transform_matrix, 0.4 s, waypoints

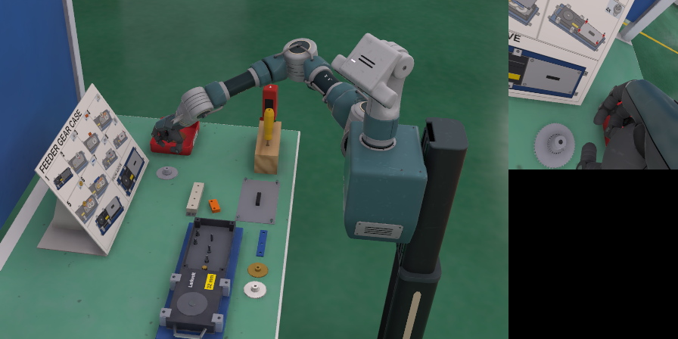R 613 -349 81, 1 0 -100, 87 -50 1, 13, tips 18 27 107, 17 67 108, 6 43 74, -10 40 66, -21 39 60. Base. Camera 220 1228 1236, 7 -79 -60, -99 -11 3
matrix: 0.496 0.868 0.007 0.613 0.868 -0.496 -0.001 -0.349 0.003 0.006 -1.000 0.081; gripper: 0.013; thumb: 0.018 0.027 0.107; index: 0.017 0.067 0.108; middle: 0.006 0.043 0.074; ring: -0.010 0.040 0.066; little: -0.021 0.039 0.060
base: 0.000 0.000 0.000

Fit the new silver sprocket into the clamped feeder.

matrix: 0.420 0.908 0.006 0.612 0.908 -0.420 0.001 -0.334 0.003 0.005 -1.000 0.058; middle: 0.006 0.044 0.073; little: -0.021 0.039 0.059
